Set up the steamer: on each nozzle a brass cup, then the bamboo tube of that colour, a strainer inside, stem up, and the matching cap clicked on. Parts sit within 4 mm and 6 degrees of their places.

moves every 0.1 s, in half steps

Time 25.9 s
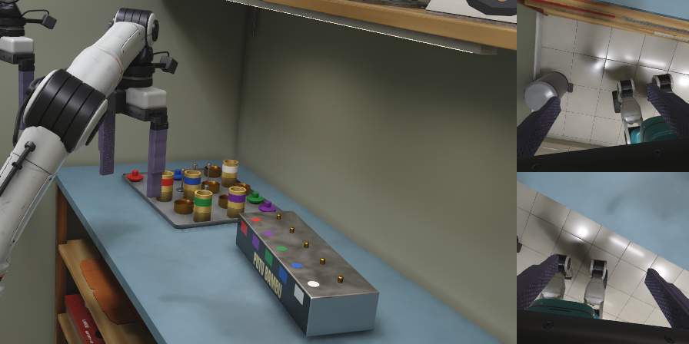C517 R450598526500600500573500431128e442551454 L376591586500600500573500431128e311553561

hold
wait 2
R500502500e502490496 L500502500e495492503
Re506482494 Le490486504
Re507480493 Le489482505
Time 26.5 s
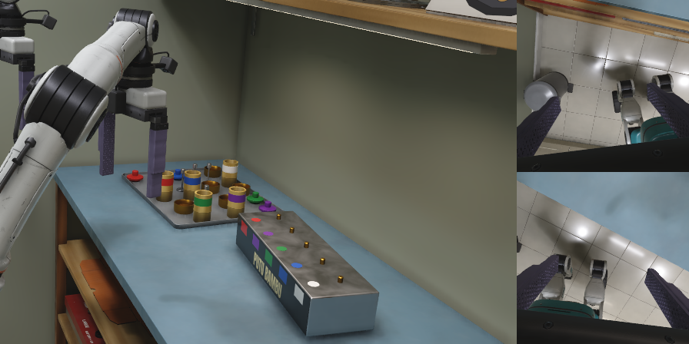C517 R450598526500600500573500431128e443549454 L376591586500600500573500431128e310551562

Re507478493 Le490482506
Re507474493 Le490478506
Re508472495 Le488474508
Re508468495 Le488472508
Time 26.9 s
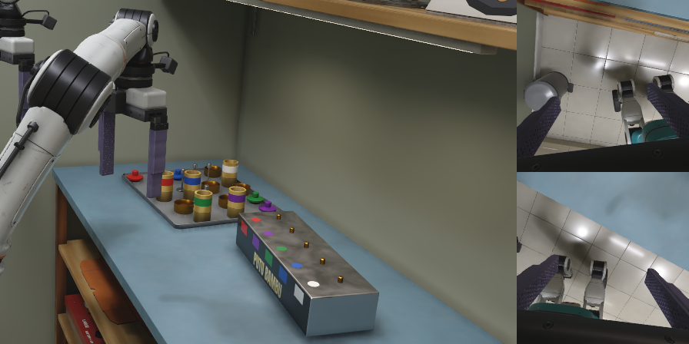C517 R450598526500600500573500431128e444543452 L376591586500600500573500431128e308546563

Re510466494 Le487470509
Re510464494 Le487468509
Re510464496 Le488468510
Re510464496 Le489468509
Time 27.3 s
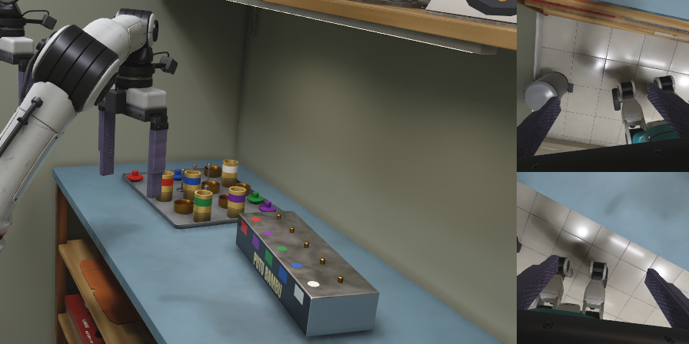C517 R450598526500600500573500431128e446536451 L376591586500600500573500431128e305540565

Re511464498 Le490468511
Re509464499 Le490468511
Re510464501 Le492468510
Re508464502 Le494468509
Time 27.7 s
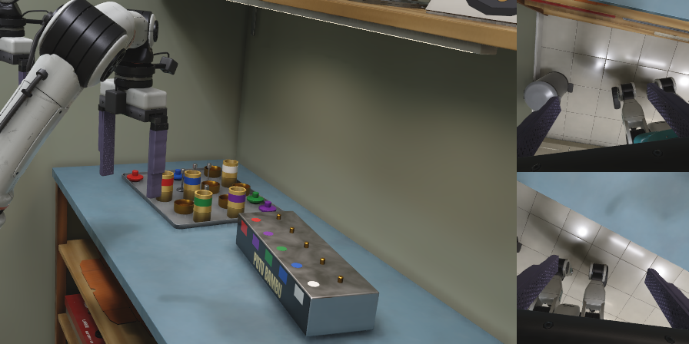C517 R450599526500600500573500431128e449528451 L376591586500600500573500431128e304533567

Re508464502 Le494468509
Re508466502 Le495468510
Re508466505 Le496468509
Re508468505 Le498470508
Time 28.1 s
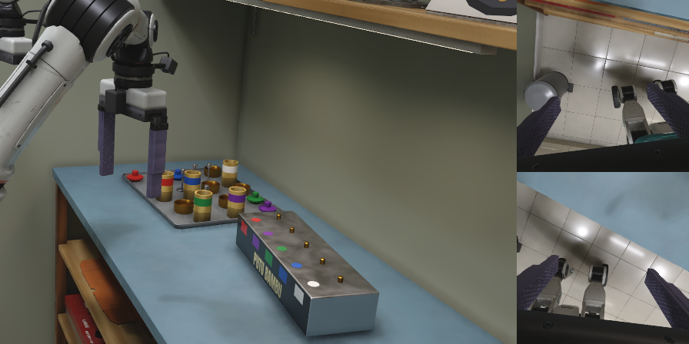C517 R450599526500600500573500431128e450520452 L376591586500600500573500431128e303525569

Re507474503 L500498500e497474507
R500498500e505478504 Le499480506
Re504482502 Le499484506
hold
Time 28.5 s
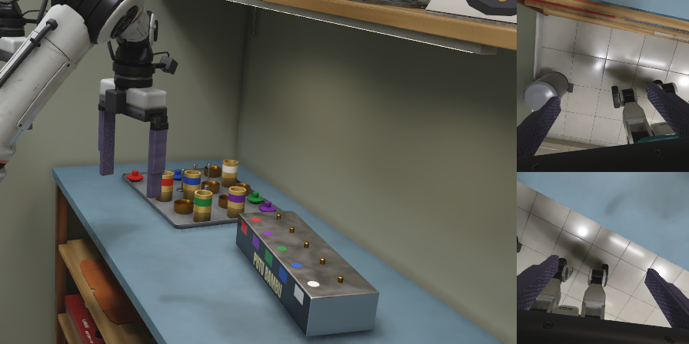C517 R450598526500600500573500431128e451515453 L376591586500600500573500431128e302521571

Re501490502 Le499490503
R500498500
hold
hold
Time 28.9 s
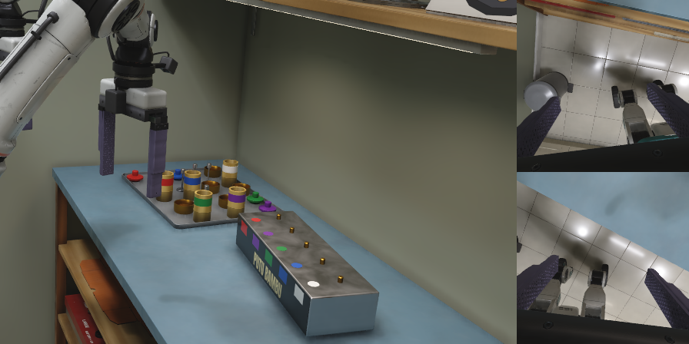C517 R450598526500600500573500431128e452514453 L376591586500600500573500431128e302519571

hold
hold
B501500503
B505500510
B509500519
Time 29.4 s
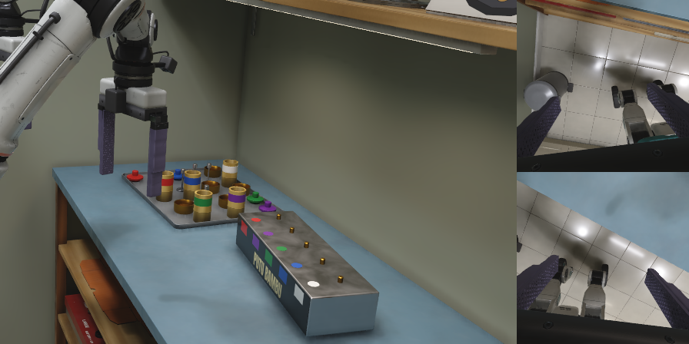C517 R450598528500600500574500432128e452514455 L375591586500600500574500432128e302519571

B513500529
L499500503 B517501538
R498500501 B521501546
L498500501 B524501553
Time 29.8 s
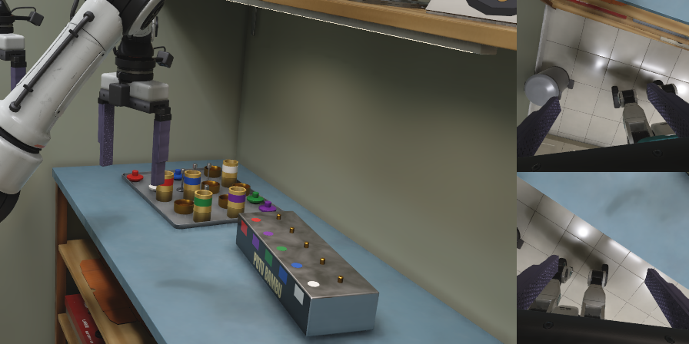C517 R447598543500600500580500441128e458514471 L367591593500600500581500441128e295520570

R499500503 B527501560
B529502566
L498500501 B532502571
B534503575
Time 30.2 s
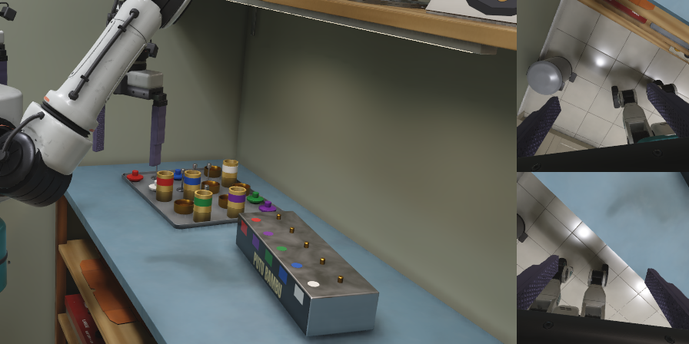C517 R439598570500600500591500458128e463514501 L350591603500600500591500458128e284520566

B535503578
R498500501 B536503580
B536502581
B536502581
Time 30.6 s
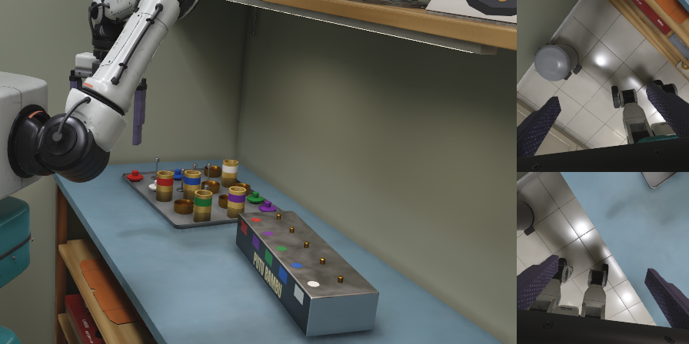C517 R421598600500600500598500481128e462514539 L327591611501600500598499481128e273520559

B535503579
R500500500 B534503577
B533502573
B531502569
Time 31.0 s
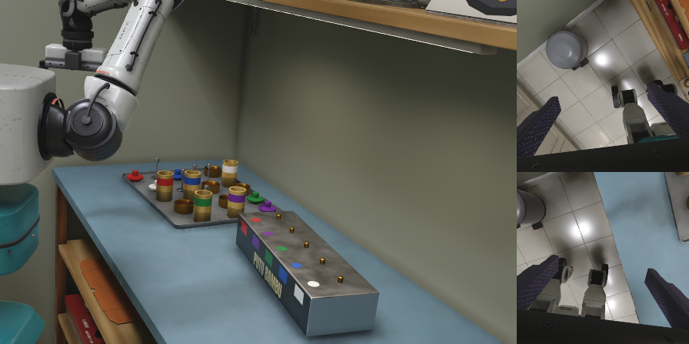C517 R398598624500600500600500504128e452514574 L304591612501600500600499504128e263520549

B528502564
B525502557
B523501550
B519500542
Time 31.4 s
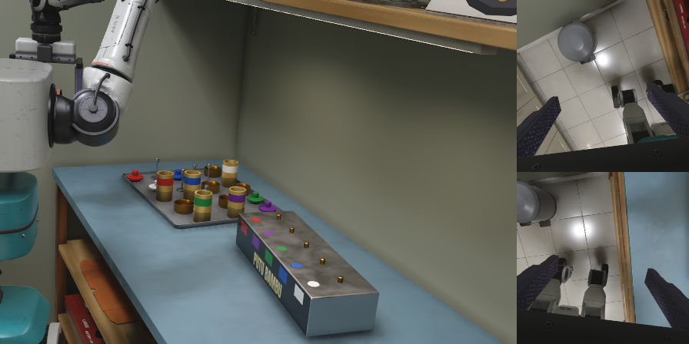C517 R377598638500600500598500522128e439514599 L286591610501600500598499522128e258520540

R503500501 L503500501 B515500534
B511500525
B507500516
R502500499 L501500502
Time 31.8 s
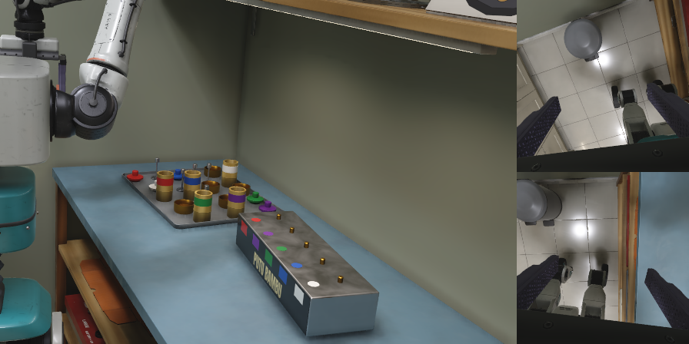C517 R367598643500600500595500530128e432514609 L279591608501600500595499530128e256520536

B501500499
B500500493
B500500488
B500500484
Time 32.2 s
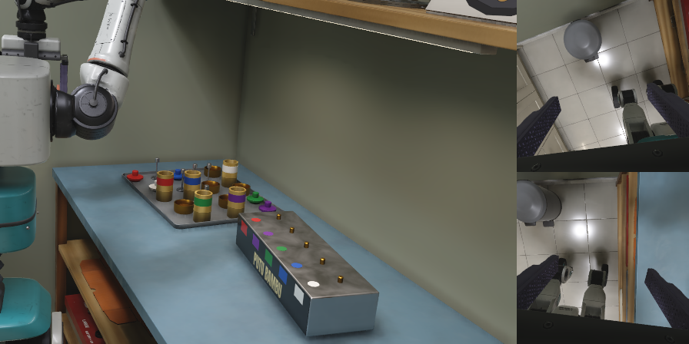C517 R369598643500600500596500528128e433514608 L280591610501600500596500528128e256520539

B500500479
R503500501 B500500474
B500500469
L501500502 B500500464
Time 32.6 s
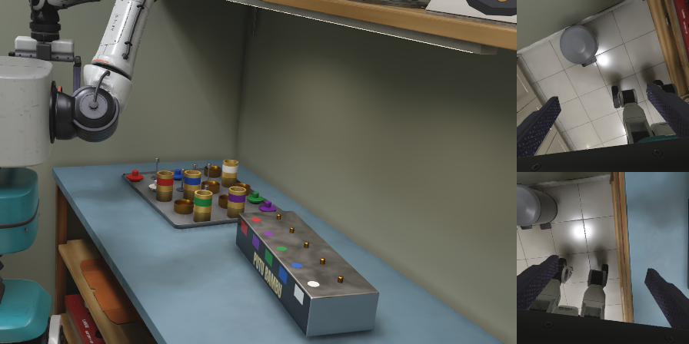C517 R378598643500600500598500521128e439514603 L287591616500600500598500521128e257520547

B500500459
B500500455
B500500451
B500500447
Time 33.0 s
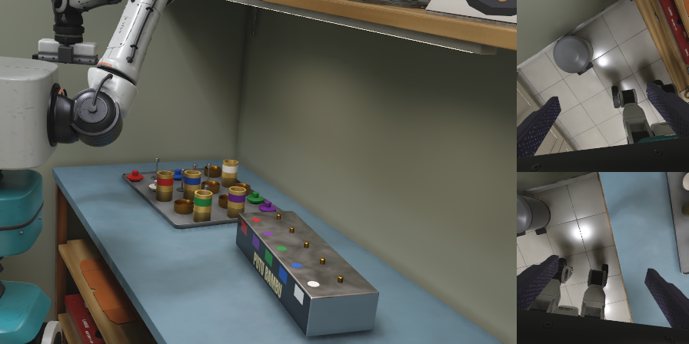C517 R393598641500600500600500507128e448514593 L299591627500600500600500507128e260519563

B500500443
B500500440
B500500436
L502500499 B500500432
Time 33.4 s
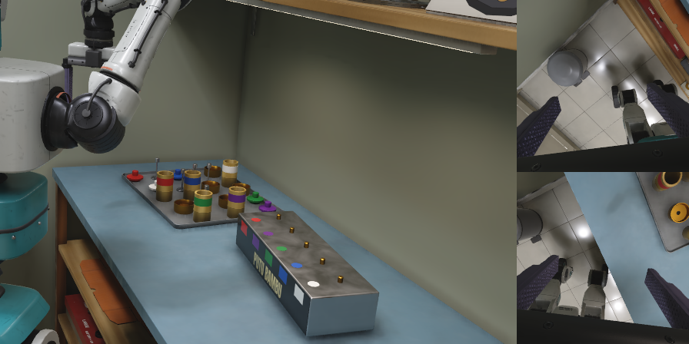C517 R412598635500600500599500489128e458514578 L317591639500600500599500489128e267519582

R502500499 B500500429
B500500427
B500500425
B500500422
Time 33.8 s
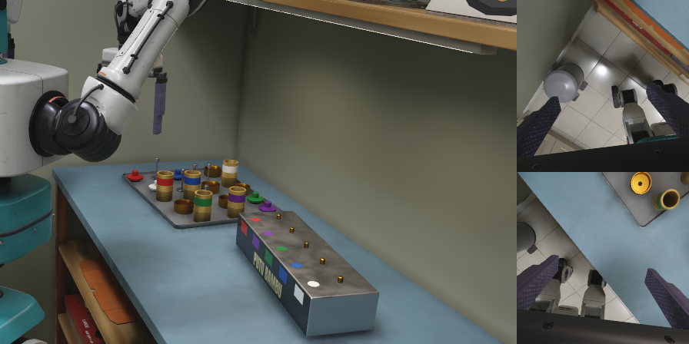C517 R434598623500600500594500467128e465514557 L342591648500600500595500467128e281519604

L501498502 B500500420
B500500418
B500500417
B500500416
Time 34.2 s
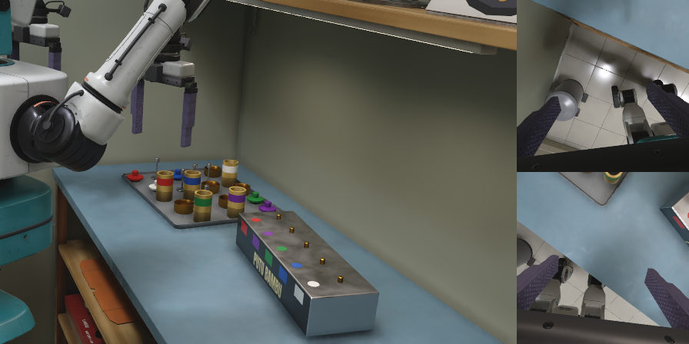C517 R454598605500600500583500445128e468514533 L371591651500600500583500445128e301519624

B500500415
B500500414
B500500413
B500500414
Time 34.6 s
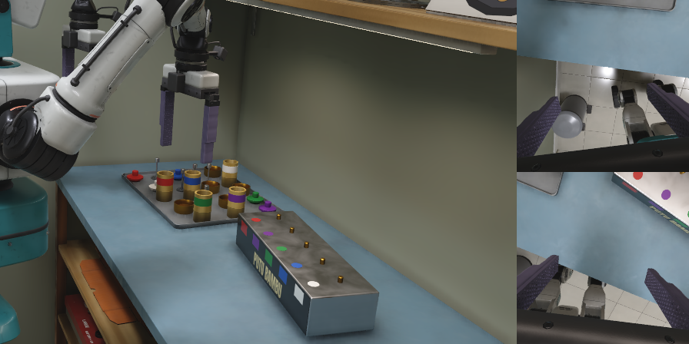C517 R469598581500600500566500425128e465514507 L402591647500600500566500425128e327519639

B500500414
B500500415
B500500416
B500500417
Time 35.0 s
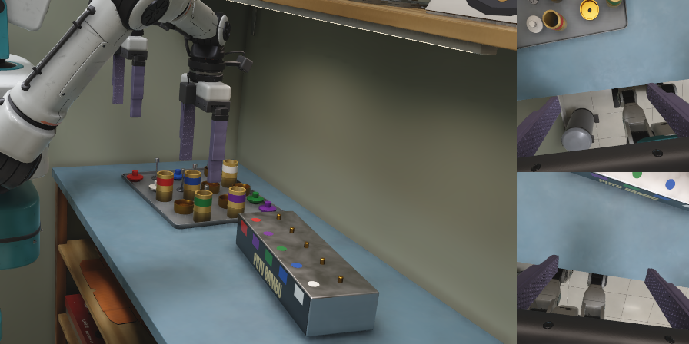C517 R478598553500600500545500411128e455514484 L430591635500600500545500411128e355519646

B500500418
B500500420
B500500422
B500500424
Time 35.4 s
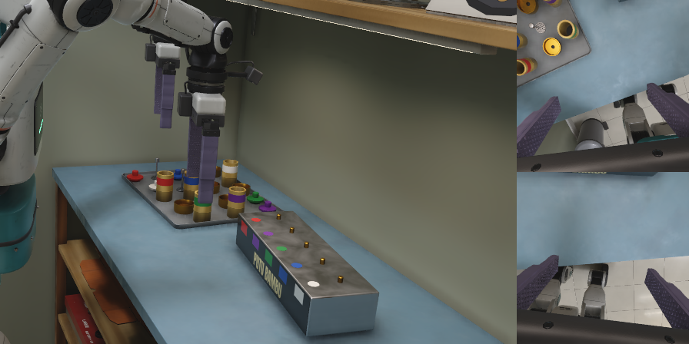C517 R480598526500600500522500402128e440514465 L453591617500600500522500402128e383519646

B500500427
B500500430
B500500433
B500500436
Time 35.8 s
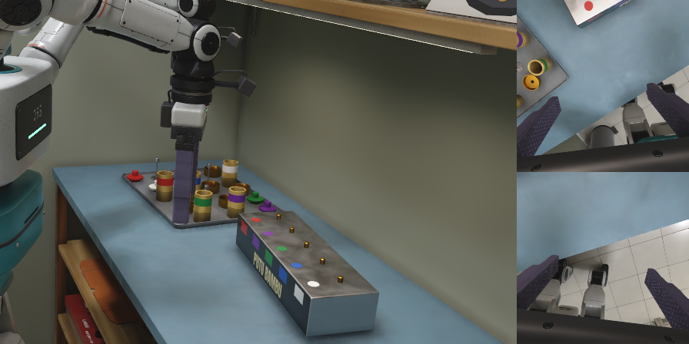C517 R476598503500600500500500400128e424514451 L469591598500600500500500400128e407519641

B500500439
L498500501 B500500443
B500500447
B500500451
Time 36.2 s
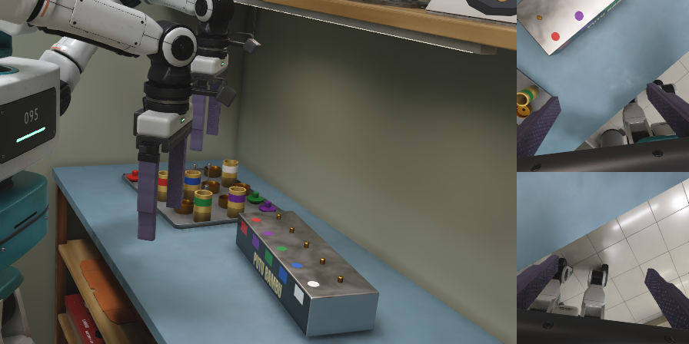C517 R469598485500600500483500402128e408514443 L478591579500600500483500402128e425519633

B500500455
R501500502 B500500460
B500500464
B500500469
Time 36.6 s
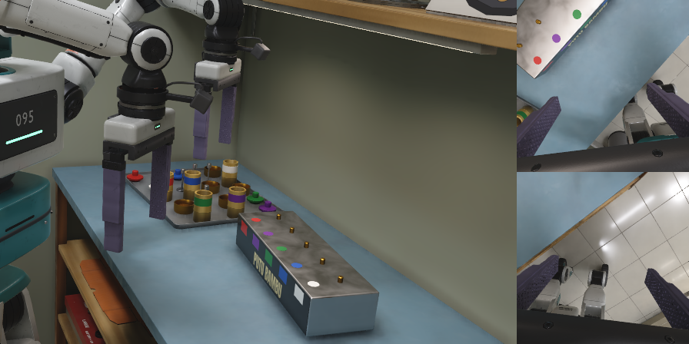C517 R462598473500600500470500405128e397514439 L483591565500600500470500404128e437519625

B500500474
B500500479
B500500483
R501500502 L499500503 B500500488
